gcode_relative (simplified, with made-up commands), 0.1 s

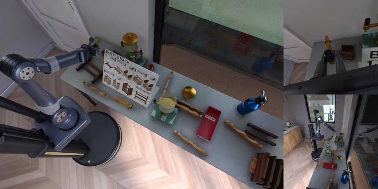R 547 181 1070, 65 45 -61, 48 -87 -13, 20. Base. Camera 260 -579 1934, 25 29 -92, 68 -73 -4

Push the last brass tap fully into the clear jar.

G91 G1 X-2.0 Y-0.1 Z8.3 A0.7 B-0.5 C3.7 S0.0
